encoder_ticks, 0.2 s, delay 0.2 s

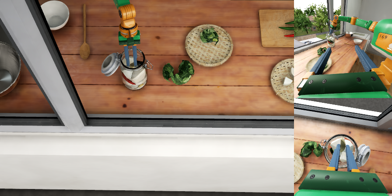R joints 114 62 -116 43 93 -69 -158, 447 -523 1005, 35 -28 -89, -66 -75 -2, 18. L joints 74 36 -62 47 -25 97 -77, 408 70 1100, -23 -97 -7, -96 22 15, 80. Torso joints 792. Camera 1080 -1009 2533, -29 26 -92, 69 72 -2
3343,2750,725,2536,3101,1259,249,18,2895,2460,1343,2582,1759,3149,1170,80,792

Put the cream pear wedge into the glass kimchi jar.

3335,2746,727,2529,3104,1263,247,16,2895,2460,1343,2581,1759,3150,1170,80,792
